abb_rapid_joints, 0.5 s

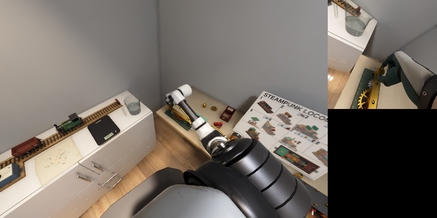R joints 14 32 94 31 -69 3, 511 -413 71, 1 0 -100, 100 -1 1, 11, tips 15 30 124, 15 67 125, 6 45 69, -10 42 61, -21 40 55. Torso joints 435. Base. Head -34 48. Camera 57 -50 677, 55 -38 -75, -57 -82 0
MoveAbsJ [13.5,32.2,93.9,31.0,-69.3,2.7], vmax, fine, tool0;
g_MoveTo 11.0;
Set_thumb [15.0,30.0,124.2];
Set_index [15.3,67.1,125.2];
Set_middle [6.4,44.7,69.0];
Set_ring [-9.6,41.9,61.3];
Set_little [-21.5,40.5,55.4];
Set_torso [435.4];
Set_base [0.0,0.0,0.0];
Set_head [-34.4,48.0];

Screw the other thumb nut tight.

MoveAbsJ [13.5,32.2,93.9,31.0,-69.4,2.7], vmax, fine, tool0;
g_MoveTo 8.4;
Set_thumb [-1.3,33.1,124.3];
Set_index [30.8,64.1,125.2];
Set_middle [6.4,44.7,68.2];
Set_ring [-9.6,41.9,60.9];
Set_little [-21.1,40.5,55.0];
Set_base [-0.2,0.0,0.0];
